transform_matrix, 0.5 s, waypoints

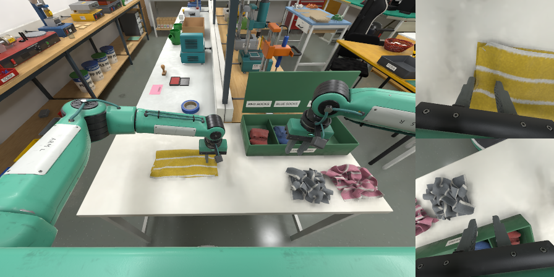R 460 -297 195, 0 0 -100, 17 99 0, 29. L 534 -22 26, 1 0 -100, -1 100 0, 36. Base. Head 0 49. Camera 134 -2 630, 66 0 -75, 0 -100 0
right matrix: -0.985 0.171 0.004 0.460 0.171 0.985 0.004 -0.297 -0.003 0.005 -1.000 0.195; gripper: 0.029
left matrix: -1.000 -0.006 0.006 0.534 -0.006 1.000 0.004 -0.022 -0.006 0.004 -1.000 0.026; gripper: 0.036
base: 0.000 0.000 0.000
head: -0.001 0.849

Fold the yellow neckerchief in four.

right matrix: -0.985 0.171 0.004 0.460 0.171 0.985 0.004 -0.297 -0.003 0.005 -1.000 0.194
left matrix: -1.000 -0.006 0.006 0.534 -0.006 1.000 0.005 -0.019 -0.006 0.005 -1.000 0.025
